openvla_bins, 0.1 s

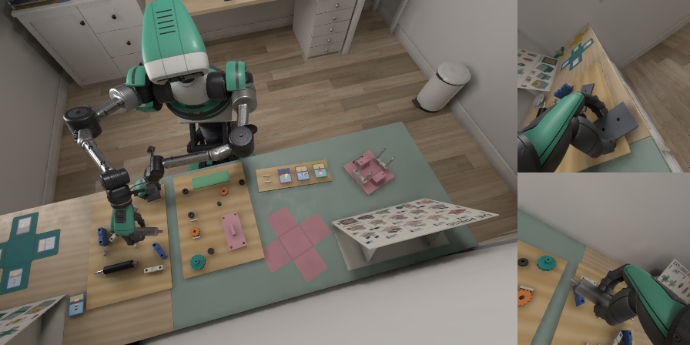R -407 203 852, 3 47 88, -2 88 -47, 24, tips 15 27 124, 23 66 125, 6 66 125, -10 43 56, -22 42 51. L -475 81 1087, 4 43 90, 94 -32 12, 49, tips 15 -15 124, 23 -78 125, 6 -78 125, -10 -40 64, -21 -39 58. Base. Camera 1021, -4 -43 -90

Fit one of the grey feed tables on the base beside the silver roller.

128 128 128 128 128 128 25 128 128 128 128 128 128 128 128 128 128 128 128 128 128 128 127 127 128 128 130 133 71 128 133 129 128 127 128 128 127 129 128 128 127 128 127 127 128 128 128
